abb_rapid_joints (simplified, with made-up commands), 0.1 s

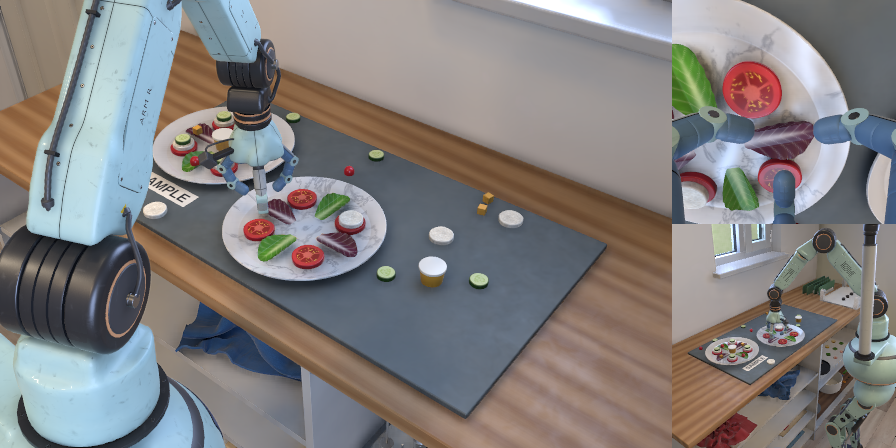R joints -25 32 108 -5 35 -20, 431 200 62, 1 -1 -100, 66 75 0, 49, tips 0 -33 133, 28 16 133, -28 17 134. Torso joints 303. Base. Camera -267 -574 829, 59 51 -63, 65 -76 -2
MoveAbsJ [-24.6,32.1,107.6,-5.4,34.7,-19.6], v10, fine, tool0;
g_MoveTo 48.9;
Set_thumb [0.0,-32.5,133.5];
Set_index [27.8,16.4,133.4];
Set_middle [-28.0,16.5,133.5];
Set_torso [302.9];
Set_base [0.0,0.0,0.0];

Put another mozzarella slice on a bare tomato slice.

MoveAbsJ [-31.5,32.2,108.2,-5.4,34.5,-8.3], v400, fine, tool0;
g_MoveTo 49.0;
Set_thumb [0.0,-32.6,133.5];
Set_index [27.7,16.7,133.5];
Set_middle [-28.1,16.7,133.5];
Set_base [-0.1,-0.2,0.0];
